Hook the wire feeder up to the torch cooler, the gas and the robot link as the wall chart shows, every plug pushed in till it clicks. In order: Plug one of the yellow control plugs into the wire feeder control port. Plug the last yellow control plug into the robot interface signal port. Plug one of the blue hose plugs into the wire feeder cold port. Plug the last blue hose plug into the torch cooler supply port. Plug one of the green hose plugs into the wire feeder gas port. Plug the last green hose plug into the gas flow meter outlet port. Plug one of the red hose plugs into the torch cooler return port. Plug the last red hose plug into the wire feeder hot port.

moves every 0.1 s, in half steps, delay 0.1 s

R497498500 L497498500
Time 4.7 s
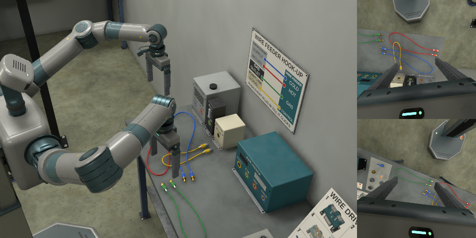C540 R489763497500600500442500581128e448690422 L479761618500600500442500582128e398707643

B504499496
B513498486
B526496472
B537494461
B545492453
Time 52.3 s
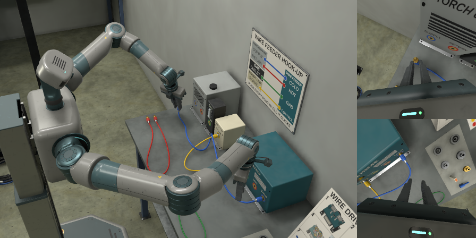C540 R563811501500600500465500406032e504735440 L502830670515594530589500455018e423731688

L497524516501438499500
L497532516500458500500
L497538516
L498540511
L498540509
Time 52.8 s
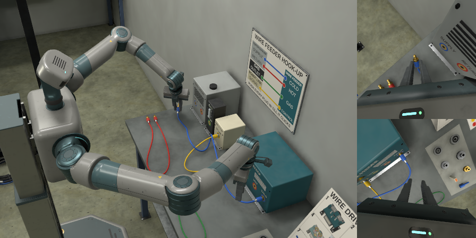C540 R563811501500600500465500406032e504735439 L502836672506594533598500482018e429735685

L499534501501500499500
L497528497
hold
L497510497500500500512
hold
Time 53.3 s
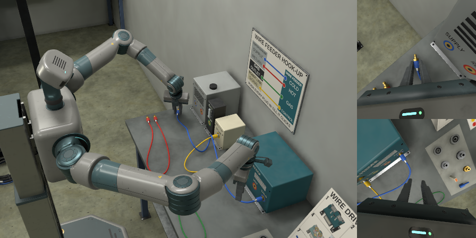C540 R563811501500600500465500406032e504735439 L502841672506594534598500482031e430738685

hold
hold
hold
hold
hold
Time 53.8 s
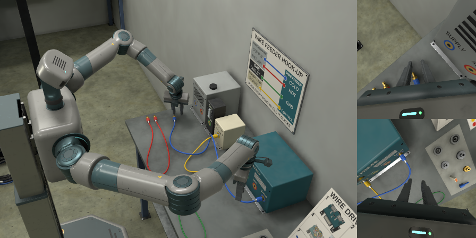C540 R563811501500600500465500406032e504735439 L502841672506594533598500482030e430738684

hold
hold
hold
hold
hold
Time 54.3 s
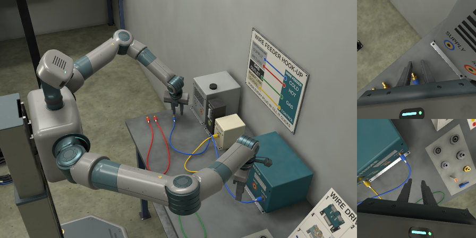C540 R563811501500600500465500406032e504735439 L502841672506594533598500482030e430738684

hold
hold
hold
hold
hold
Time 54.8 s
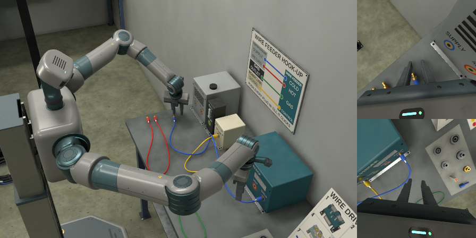C540 R563811501500600500465500406032e504735439 L502841672506594533598500482030e430738684

hold
hold
hold
hold
hold
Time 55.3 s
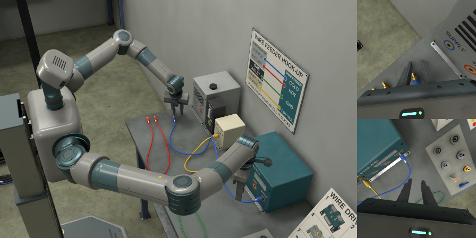C540 R563811501500600500465500406032e504735439 L502841672506594533598500482030e430738684

hold
L484498499500486500500
L470496497500470500500
L460496491500460500500
L459498482500458500500
L470498468500470500500e518498486
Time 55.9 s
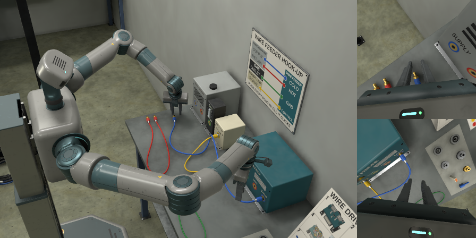C540 R563811501500600500465500406032e504735439 L498841672502594534600500496030e430738685

L484500456
L494498446
L498498442
L499500448
L501500457
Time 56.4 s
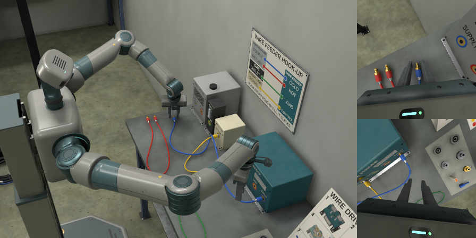C540 R563811501500600500465500406032e504735439 L496841663498594534600500506030e434738681

L500500470
hold
hold
L498500496500500500470
hold
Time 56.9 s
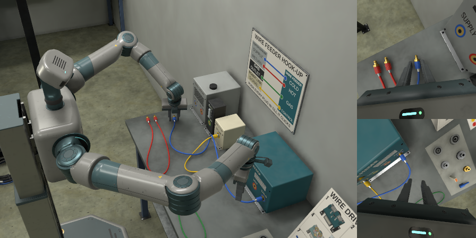C540 R563811501500600500465500406032e504735439 L496841658498594534600500506022e436738680

hold
hold
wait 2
L497496500
L497480500
L499460501500502500500
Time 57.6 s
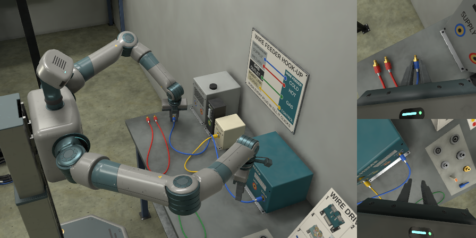C540 R563811501500600500465500406032e504735439 L496840658498594534600500506018e436738679

L499438504500512500500
L499428507500528500500e474454511
L499436507500550500500
L499452507500568500500
L500466508500580500500
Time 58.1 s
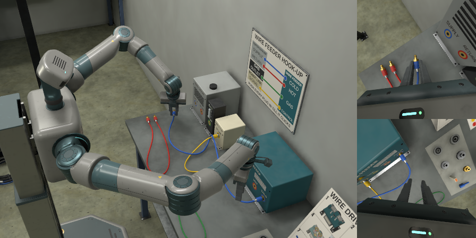C540 R563811501500600500465500406032e504735439 L496829659507594534598500480018e431730682

L502474510501586499500e442484537
L502480513501590499500e438490539
L502482513501590499500e434492540
L502488515500590500500e434502540
L502492518500590500500e433506539
